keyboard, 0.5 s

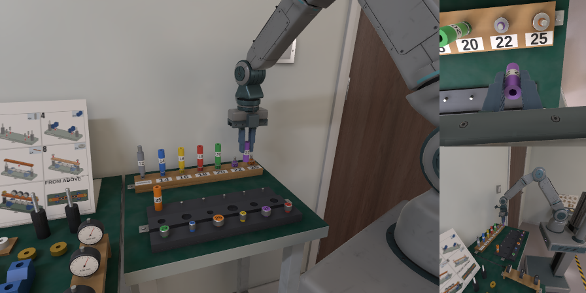R 85 287 754, 0 100 -1, 95 0 32, 18. Base. Camera 392, 0 35 94, 100 -1 0

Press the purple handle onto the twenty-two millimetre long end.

> a25 f3 w43 x18
